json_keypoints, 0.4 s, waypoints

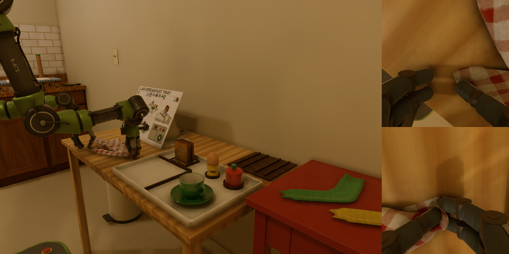R 498 -198 779, 0 0 -100, -2 -100 0, 0, tips 0 -11 144, 12 1 146, -12 1 145. L 388 77 780, 0 -1 -100, 65 -76 1, 24, tips 0 20 144, 12 -21 146, -12 -21 146. Base. Camera -33 -1179 1201, 64 72 -27, 74 -67 -2
{"right": {"points": [498.1, -198.1, 898.8, 498.0, -188.4, 778.8, 497.6, -208.4, 778.9], "thumb": [0.0, -10.9, 143.7], "index": [11.5, 1.4, 145.5], "middle": [-11.5, 1.1, 145.4]}, "left": {"points": [388.3, 78.1, 900.1, 402.5, 60.4, 780.3, 374.0, 94.1, 780.0], "thumb": [0.0, 20.3, 144.3], "index": [11.5, -21.4, 145.8], "middle": [-11.5, -20.6, 146.2]}, "base": [0.0, 0.0, 0.000]}

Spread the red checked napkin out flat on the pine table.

{"right": {"points": [498.2, -198.1, 898.7, 498.0, -188.6, 778.7, 497.7, -208.6, 778.7], "thumb": [0.0, 1.3, 138.7], "index": [11.5, -8.5, 140.5], "middle": [-11.5, -8.2, 140.9]}, "left": {"points": [391.9, 72.7, 913.5, 404.4, 50.4, 793.5, 378.8, 95.0, 793.5], "thumb": [0.0, 25.1, 145.8], "index": [11.5, -23.7, 147.0], "middle": [-11.5, -23.6, 146.7]}, "base": [0.0, -0.2, 0.000]}
